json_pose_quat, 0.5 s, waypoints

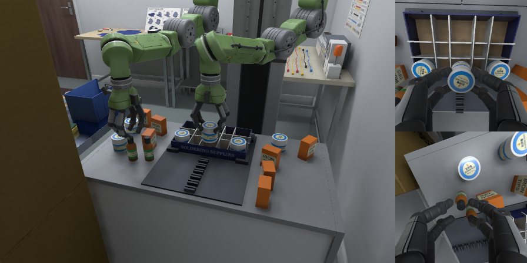R 593 -319 104, 0 0 -100, -97 26 0, 27, tips 19 -21 146, 18 21 146, -18 21 146, -18 -22 147. L 484 -82 103, 0 0 -100, 0 100 0, 34, tips 19 25 146, 18 -25 146, -18 -24 146, -18 25 146. Base. Camera 1230 110 522, -83 -26 -50, -30 96 -1
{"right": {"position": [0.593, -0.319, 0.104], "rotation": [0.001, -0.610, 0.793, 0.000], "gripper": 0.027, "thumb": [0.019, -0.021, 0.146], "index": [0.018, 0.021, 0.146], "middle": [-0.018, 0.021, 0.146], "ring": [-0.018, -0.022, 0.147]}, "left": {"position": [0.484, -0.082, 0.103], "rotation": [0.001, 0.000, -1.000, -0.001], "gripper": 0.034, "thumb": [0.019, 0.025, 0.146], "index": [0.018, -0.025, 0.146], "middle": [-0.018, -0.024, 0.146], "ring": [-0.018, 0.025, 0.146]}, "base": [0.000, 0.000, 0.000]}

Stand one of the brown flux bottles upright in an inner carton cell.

{"right": {"position": [0.593, -0.319, 0.081], "gripper": 0.026, "thumb": [0.019, -0.020, 0.146], "middle": [-0.018, 0.020, 0.146], "ring": [-0.018, -0.020, 0.147]}, "left": {"position": [0.484, -0.083, 0.084], "rotation": [-0.003, 0.000, -1.000, 0.000], "gripper": 0.019, "thumb": [0.019, 0.014, 0.142], "index": [0.018, -0.009, 0.140], "middle": [-0.018, -0.008, 0.141], "ring": [-0.018, 0.008, 0.141]}}
